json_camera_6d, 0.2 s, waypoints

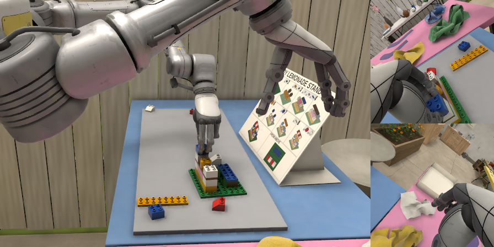R 187 -29 644, -2 94 34, 100 -1 9, 104, tips 9 -10 133, 25 112 135, 7 113 135, -11 113 131. L 49 64 1100, -3 94 33, -19 -33 92, 25, tips 15 -30 134, 26 -71 135, 7 -71 135, -11 -46 60. Base. Camera 538, 2 -94 -34
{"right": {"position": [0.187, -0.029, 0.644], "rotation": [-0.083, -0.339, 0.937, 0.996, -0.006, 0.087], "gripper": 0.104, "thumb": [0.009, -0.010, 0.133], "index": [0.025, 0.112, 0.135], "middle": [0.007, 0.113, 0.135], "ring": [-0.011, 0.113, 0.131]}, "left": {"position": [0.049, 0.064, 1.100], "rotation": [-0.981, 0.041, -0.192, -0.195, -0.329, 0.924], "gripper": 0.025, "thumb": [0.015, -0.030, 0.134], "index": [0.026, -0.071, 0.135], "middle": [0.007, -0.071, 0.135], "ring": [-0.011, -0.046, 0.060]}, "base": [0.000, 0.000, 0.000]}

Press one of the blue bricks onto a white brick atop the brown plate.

{"right": {"position": [0.188, -0.029, 0.645], "rotation": [-0.083, -0.339, 0.937, 0.996, -0.006, 0.086], "gripper": 0.104, "thumb": [0.009, -0.010, 0.133], "index": [0.025, 0.112, 0.135], "middle": [0.007, 0.113, 0.135], "ring": [-0.011, 0.113, 0.131]}, "left": {"position": [0.049, 0.067, 1.102], "rotation": [-0.980, 0.047, -0.194, -0.199, -0.336, 0.921], "gripper": 0.012, "thumb": [0.019, -0.064, 0.120], "index": [0.023, -0.054, 0.129], "middle": [0.006, -0.055, 0.128], "ring": [-0.011, -0.045, 0.061]}, "base": [0.000, -0.001, 0.000]}
